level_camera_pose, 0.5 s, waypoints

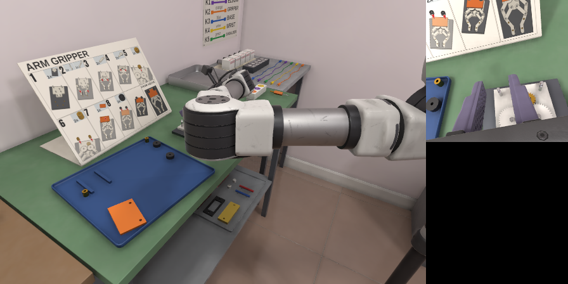R -73 382 799, -72 57 39, 48 0 88, 29. Base. Camera 467, 2 53 85, 100 -4 0
R482595450428557539548500588029 B500500500

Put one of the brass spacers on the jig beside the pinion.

R458596414419558491490501599029
